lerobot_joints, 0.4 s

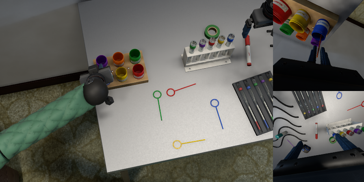R joints 98 65 -88 112 -83 97 -132, 699 -373 241, 0 0 -100, 0 100 0, 110. L joints 71 58 -79 129 -143 71 -98, 738 211 109, 71 -9 -70, -4 98 -17, 14. Torso joints 595. Camera 126 167 1417, 35 -6 -93, -20 -98 -2
{"right_j1.pos": 98.5, "right_j2.pos": 64.7, "right_j3.pos": -87.9, "right_j4.pos": 112.3, "right_j5.pos": -83.2, "right_j6.pos": 97.3, "right_j7.pos": -132.0, "right_grip.pos": 100, "left_j1.pos": 71.3, "left_j2.pos": 58.4, "left_j3.pos": -79.4, "left_j4.pos": 128.7, "left_j5.pos": -143.3, "left_j6.pos": 71.4, "left_j7.pos": -97.6, "left_grip.pos": 12, "t1.pos": 595.0}

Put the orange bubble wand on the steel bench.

{"right_j1.pos": 98.4, "right_j2.pos": 64.7, "right_j3.pos": -87.9, "right_j4.pos": 112.3, "right_j5.pos": -83.2, "right_j6.pos": 97.3, "right_j7.pos": -132.0, "right_grip.pos": 100, "left_j1.pos": 71.6, "left_j2.pos": 58.4, "left_j3.pos": -79.2, "left_j4.pos": 128.9, "left_j5.pos": -142.9, "left_j6.pos": 71.7, "left_j7.pos": -97.7, "left_grip.pos": 0, "t1.pos": 595.1}
